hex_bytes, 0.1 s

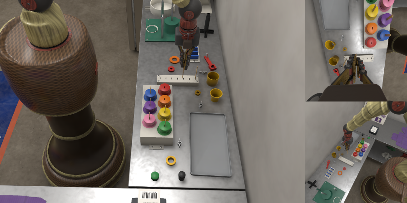R 130 895 923, 1 100 4, -100 0 3, 1. Camera 1093, 0 78 62, 100 0 0

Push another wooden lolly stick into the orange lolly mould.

8DB8977B4818817801FFF
